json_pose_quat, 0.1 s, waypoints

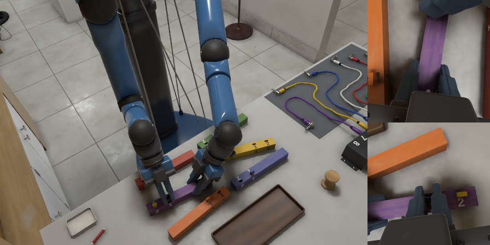R 554 -359 852, 53 -12 -84, -22 -98 0, 13. L 566 -266 829, -12 -53 -84, -98 22 0, 29. Camera 970 -518 1688, -56 34 -75, 62 78 -10
{"right": {"position": [0.554, -0.359, 0.852], "rotation": [0.033, 0.952, -0.106, 0.284], "gripper": 0.013}, "left": {"position": [0.566, -0.266, 0.829], "rotation": [0.221, 0.599, -0.749, 0.177], "gripper": 0.029}}

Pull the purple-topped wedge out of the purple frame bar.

{"right": {"position": [0.555, -0.359, 0.852], "rotation": [0.031, 0.954, -0.104, 0.278], "gripper": 0.000}, "left": {"position": [0.565, -0.266, 0.815], "rotation": [0.224, 0.594, -0.752, 0.178], "gripper": 0.000}}
